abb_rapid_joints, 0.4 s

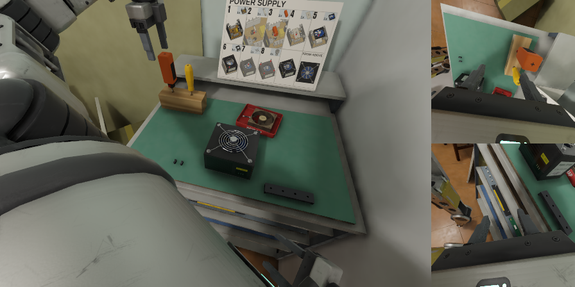R joints -28 10 -17 131 -136 73 -97, 231 -13 28, 17 76 -63, 86 20 47, 60. L joints 101 84 -84 77 -92 107 -68, 372 567 281, 1 -2 -100, 88 48 0, 75. Torso joints 479. Base. Head 44 51. Camera 95 53 507, 45 44 -78, 69 -72 0
T_ROB_R: MoveAbsJ [-28.5,10.1,-17.3,130.9,-136.4,73.0,-97.1], vmax, fine, tool0;
T_ROB_R: g_MoveTo 59.7;
T_ROB_L: MoveAbsJ [101.1,83.9,-83.6,77.2,-91.8,106.9,-68.1], vmax, fine, tool0;
T_ROB_L: g_MoveTo 74.9;
Set_torso [479.2];
Set_base [0.0,0.0,0.0];
Set_head [43.9,51.0];

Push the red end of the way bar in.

Stop;
